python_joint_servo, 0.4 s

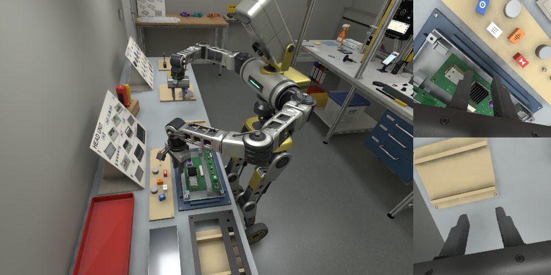R joints 81 68 -76 118 -90 97 -30, 380 -290 1033, 0 0 -100, 98 -19 0, 40. L joints 88 30 -98 82 90 -82 -109, 506 139 961, 0 0 -100, 32 -95 0, 28. Torso joints 468. Base. Camera 653 736 1645, -31 -70 -64, -93 37 5
right.servo_j([1.414, 1.191, -1.318, 2.052, -1.571, 1.696, -0.523])
right.gripper.move(0.040)
left.servo_j([1.544, 0.519, -1.702, 1.436, 1.568, -1.428, -1.894])
left.gripper.move(0.028)
torso.move(0.468)
base.move(0.000, 0.000, 0.000)

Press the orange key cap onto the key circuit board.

right.servo_j([1.412, 1.191, -1.319, 2.052, -1.573, 1.694, -0.523])
left.servo_j([1.529, 0.437, -1.695, 1.277, 1.577, -1.421, -2.268])
torso.move(0.469)
